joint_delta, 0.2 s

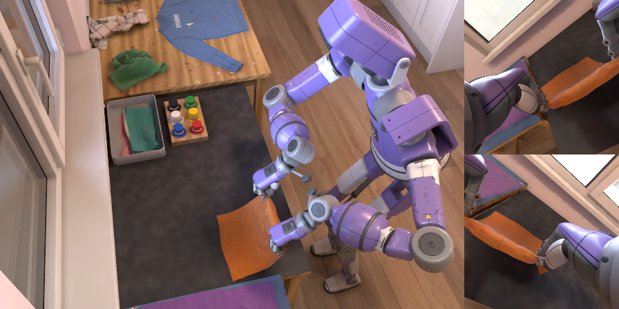R joints 74 8 -76 109 15 -105 80, 433 85 111, 1 0 -100, 100 -1 1, 0, tips 14 38 124, 21 49 125, 4 46 125, -13 47 121. L joints 79 77 -79 129 34 -58 67, 436 265 110, 2 0 -100, -100 1 -2, 0, tips 14 -36 126, 22 -49 125, 4 -46 125, -13 -47 121. Torso joints 454. Base. Camera 720 893 1392, -13 -61 -78, -98 22 -1

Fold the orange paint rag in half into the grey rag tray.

R540493529495543481485500t507543474i497473485m502488493r500501500 L543495528497572467458500t508451471i495527485m502512493r500500500 B500500500
